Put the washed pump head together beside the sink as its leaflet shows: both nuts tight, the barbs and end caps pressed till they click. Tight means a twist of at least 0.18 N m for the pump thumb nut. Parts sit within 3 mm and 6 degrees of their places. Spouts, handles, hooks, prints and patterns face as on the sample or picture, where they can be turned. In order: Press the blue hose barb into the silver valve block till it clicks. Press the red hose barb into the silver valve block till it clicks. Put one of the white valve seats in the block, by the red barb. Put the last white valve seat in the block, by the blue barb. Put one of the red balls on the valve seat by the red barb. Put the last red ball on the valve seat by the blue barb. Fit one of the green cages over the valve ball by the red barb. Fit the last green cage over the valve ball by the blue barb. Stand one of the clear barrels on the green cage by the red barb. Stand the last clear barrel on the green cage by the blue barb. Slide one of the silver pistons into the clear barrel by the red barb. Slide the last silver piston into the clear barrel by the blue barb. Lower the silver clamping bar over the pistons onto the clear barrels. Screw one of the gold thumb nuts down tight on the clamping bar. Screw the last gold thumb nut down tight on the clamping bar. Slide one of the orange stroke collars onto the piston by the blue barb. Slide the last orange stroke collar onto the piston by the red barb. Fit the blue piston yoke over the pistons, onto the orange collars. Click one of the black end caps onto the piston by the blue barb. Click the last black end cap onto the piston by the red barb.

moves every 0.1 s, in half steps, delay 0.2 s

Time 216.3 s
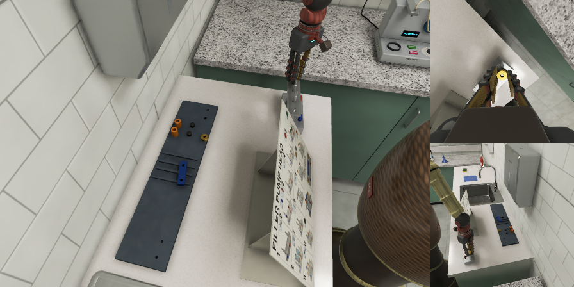C553 R567661441500600500587500550024e604508389

R504496497500614500500
R503496495500618500500
R503496495500618500500
R503496495500616500500
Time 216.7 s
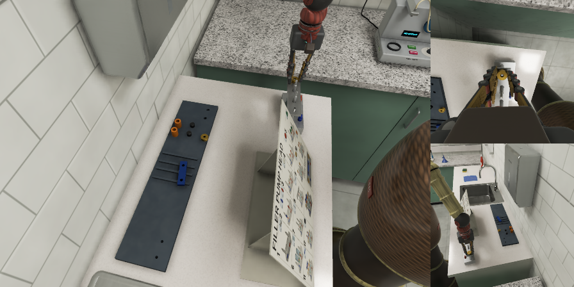C553 R567661441500600500598500482024e604508389

R503496495500616500500
R503496495498618499500
R501496494498618499500
R501496494498616499500
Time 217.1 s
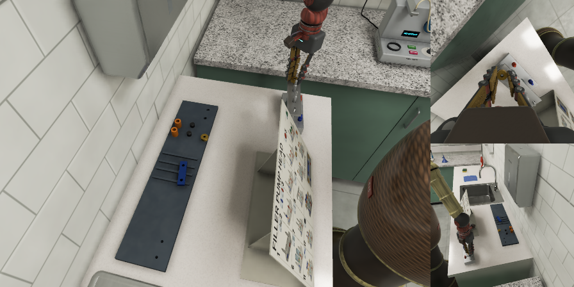C553 R567661441499600500554501416024e605508388

R501496494498616499500
R501496494498614499500
R500496496498598499500
R500496496498574499510
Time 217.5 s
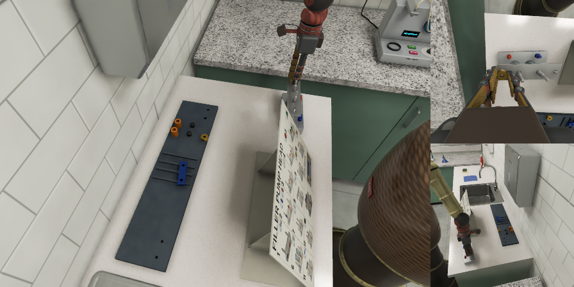C553 R567661441499600501477501403024e604508388

R500496496498540499505
R500496496498510499500
R500496496500476500500
R502496496499448502500
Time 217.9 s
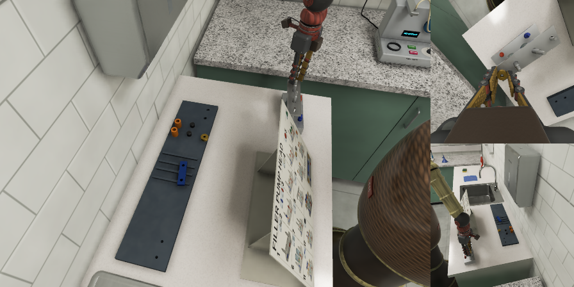C553 R567661440500600501431501428024e604508388

R504496497499418502500
R503496499500398500500
R501496498500386500500
R501496498500384500500
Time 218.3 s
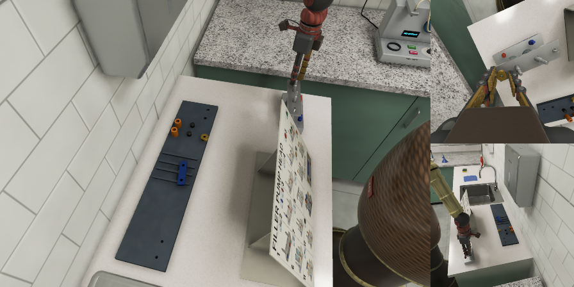C553 R567661440500600500456500410029e604508388

R503496499500384500500
R503496499502384501500
R503496499499384502500
R501496498499384502500
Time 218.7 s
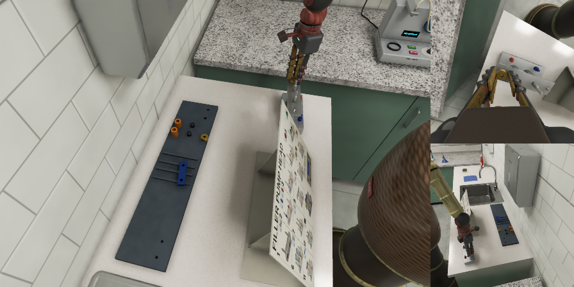C553 R567661440500600500533500406029e604508388

R500496500500384500500
R500496500502384501500
R501496498500384500500
R501496498500386500488
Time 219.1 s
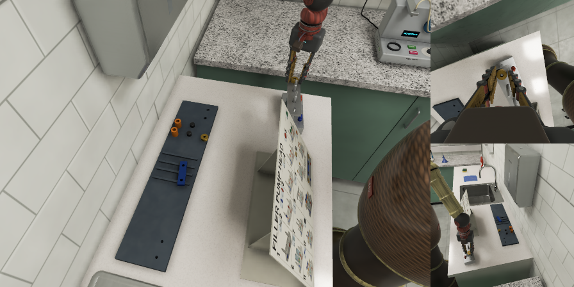C553 R567661441500600500591500459029e604508388

R501496498500396500500
R501498498500414500500
R501498498500448500500
hold
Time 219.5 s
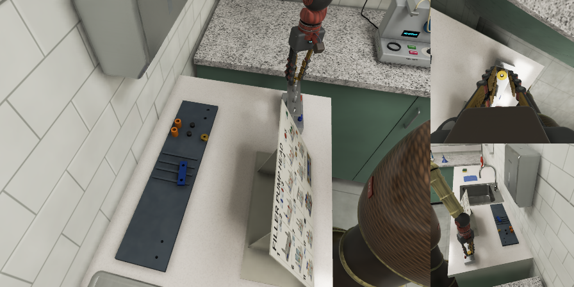C553 R567661441500600500594500534029e604508388

hold
hold
hold
hold
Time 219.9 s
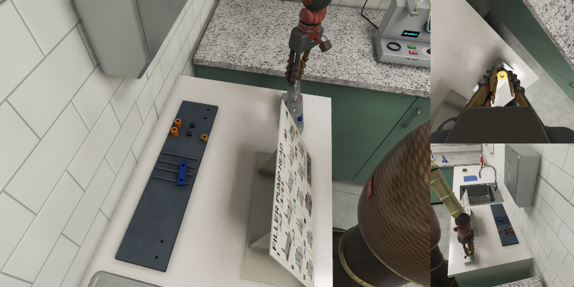C553 R567661441500600500584500555025e604508389

R504494497502532501500
R504494497500566500500
R504494497500594500500
R504494497500608500500
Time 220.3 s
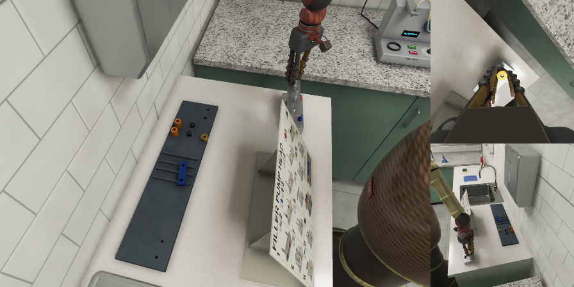C553 R567661441500600500587500549024e604508389

R504494496500616500500
R504494496500618500504
R503494495500618500500
R503494495501618498500
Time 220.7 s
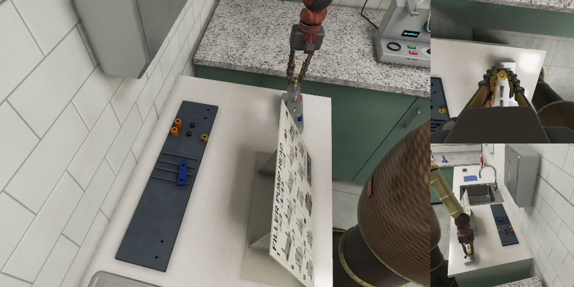C553 R567661441500600500598500481024e604508389

R503494495501618498500
R503494495500618500500
R501494494498618499500
R501494494498618499500
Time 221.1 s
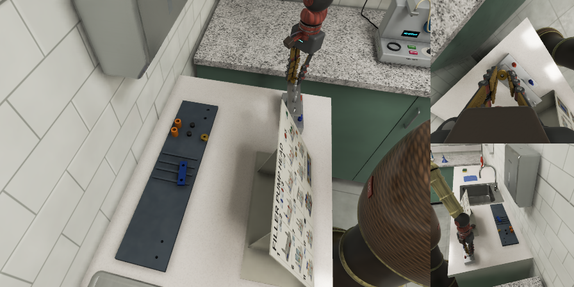C553 R567661441500600501554501416024e604508388

R501494494500618500500
R501494494500614500500
R501494494500598500500
R500494496500574500510
